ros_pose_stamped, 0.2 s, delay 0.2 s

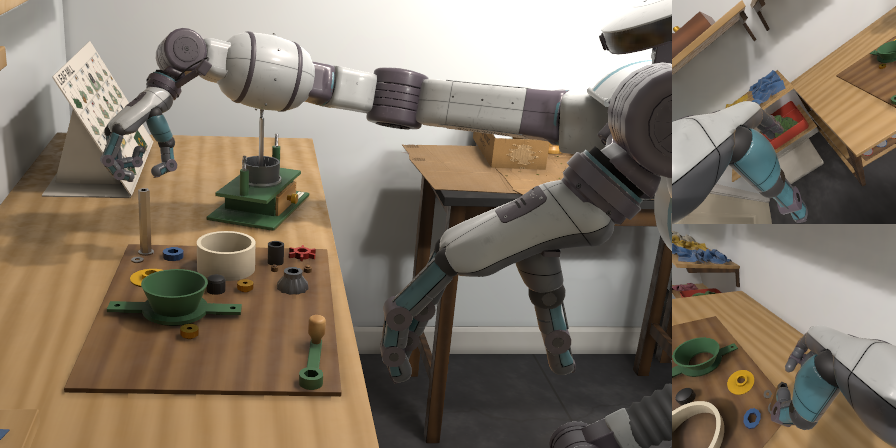R 984 -228 151, -16 27 -95, 86 51 -1, 17, tips 24 32 133, 25 85 135, 9 54 93. L 546 601 290, 0 0 -100, -100 0 0, 119, tips 21 13 152, 30 -130 154, 6 -130 154. Base. Camera 714 1249 665, -5 -93 -37, -100 4 5
right_pose: {position: {x: 0.9842, y: -0.2279, z: 0.1506}, orientation: {x: -0.489, y: -0.858, z: -0.076, w: 0.139}}
right_gripper: {position: 0.0173}
right_thumb: {thumb_x: 0.0242, thumb_y: 0.0316, thumb_z: 0.1330}
right_index: {index_x: 0.0254, index_y: 0.0846, index_z: 0.1347}
right_middle: {middle_x: 0.0086, middle_y: 0.0540, middle_z: 0.0925}
left_pose: {position: {x: 0.5460, y: 0.6014, z: 0.2899}, orientation: {x: -0.707, y: 0.707, z: 0.000, w: 0.000}}
left_gripper: {position: 0.1190}
left_thumb: {thumb_x: 0.0214, thumb_y: 0.0135, thumb_z: 0.1519}
left_index: {index_x: 0.0299, index_y: -0.1296, index_z: 0.1536}
left_middle: {middle_x: 0.0058, middle_y: -0.1301, middle_z: 0.1545}
base: {forward: 0.0000, left: 0.0000, turn_left: 0.000}

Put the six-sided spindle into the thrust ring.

right_pose: {position: {x: 0.9831, y: -0.2278, z: 0.1296}, orientation: {x: -0.489, y: -0.858, z: -0.076, w: 0.138}}
right_gripper: {position: 0.0172}
right_thumb: {thumb_x: 0.0241, thumb_y: 0.0317, thumb_z: 0.1329}
right_index: {index_x: 0.0253, index_y: 0.0845, index_z: 0.1348}
right_middle: {middle_x: 0.0086, middle_y: 0.0540, middle_z: 0.0926}
left_pose: {position: {x: 0.5462, y: 0.6021, z: 0.2895}, orientation: {x: -0.707, y: 0.707, z: 0.000, w: 0.000}}
base: {forward: 0.0000, left: 0.0001, turn_left: 0.000}
